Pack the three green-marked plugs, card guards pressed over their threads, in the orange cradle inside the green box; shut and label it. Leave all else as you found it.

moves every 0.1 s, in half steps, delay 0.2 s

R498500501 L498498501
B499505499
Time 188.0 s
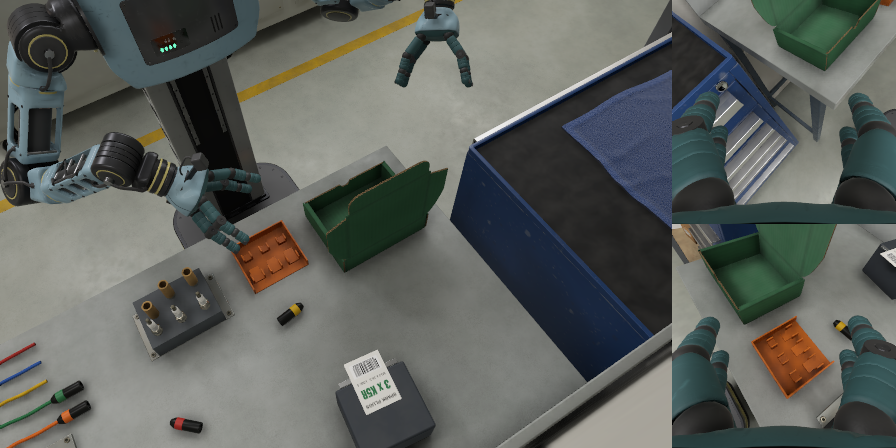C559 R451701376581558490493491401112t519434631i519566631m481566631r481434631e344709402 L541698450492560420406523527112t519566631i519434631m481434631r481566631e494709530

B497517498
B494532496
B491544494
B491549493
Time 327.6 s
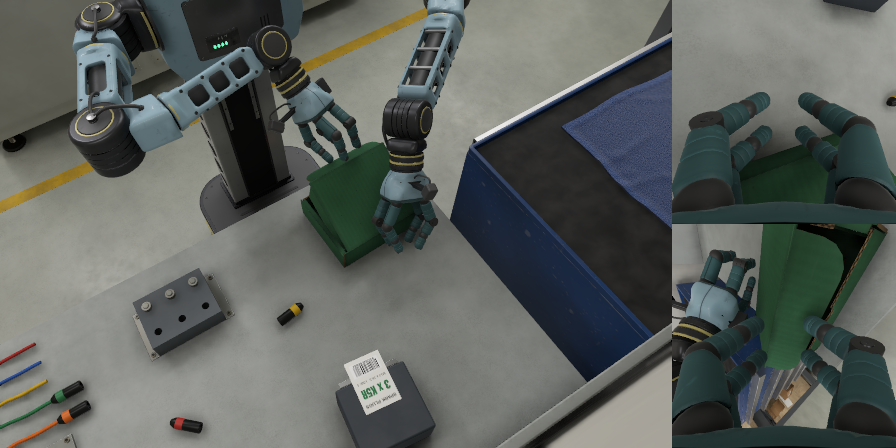C559 R494700408554572456444569545034t519475631i519525632m481525631r481475631e402664389 L521719369498577436408473471024t519520631i519480631m481480631r481519631e545663477

hold
hold
R502502500 L494500509
R504506499i500501500 L490498516500502498500
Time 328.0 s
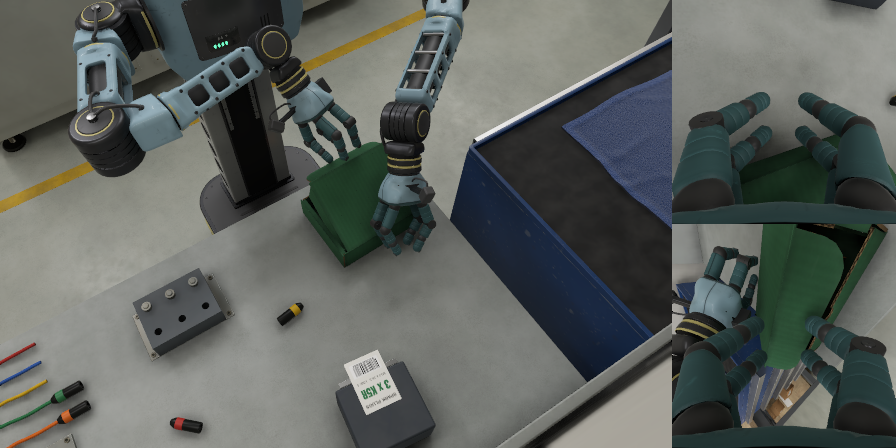C559 R494700409554572456444569545036t519475631i519527632m481525631r481475631e402664389 L521720369498577436408474471024t519520631i519480631m481480631r481519631e544664476

R505512497 L490498516
R506516493 L493498513
R507520489i500501500
R507520487i500501500
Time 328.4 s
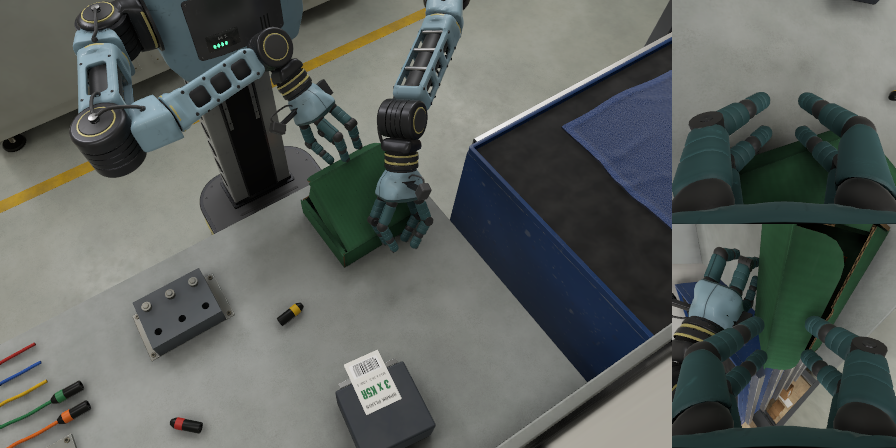C559 R494701408554572456444569545035t519475631i519527631m481525631r481475631e402665389 L519719370498577436407474472024t519520631i519480631m481480631r481519631e545664477

R510520486i500501500
R510520486i500500501 Lr500501500
R506524491499500498500
R500530498
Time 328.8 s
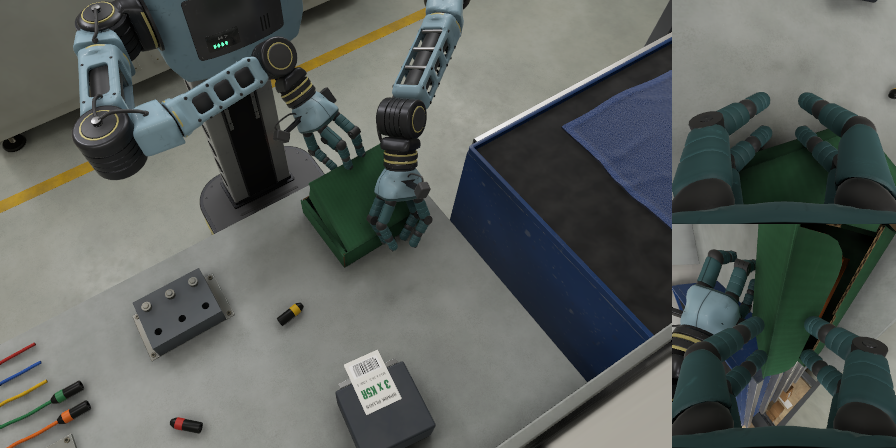C559 R496704406553572456444569546035t519475631i519526631m481525631r481475631e402666389 L519719371498577436407474472024t519520631i519480631m481480631r481520631e545664478

R497534503i500499500
R497536505502500500500i500498500
R500530502508500510500
R502522499516502520500
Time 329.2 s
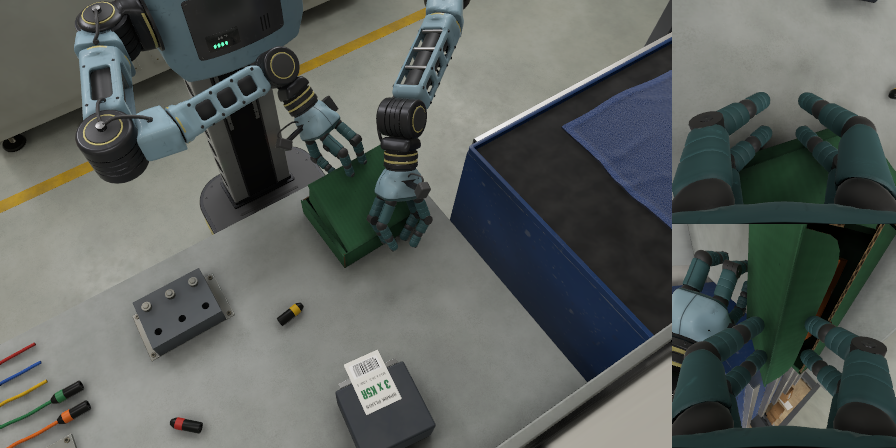C559 R496709406554572456444569545035t519475631i519526631m481525631r481475631e402669389 L519719371498577436408474472024t519520631i519480631m481480631r481520631e545664478

R506514501523514524500i500498500
R507510506527530525500
R505506512527540525500i500496499
R502506515527540525500i500495499
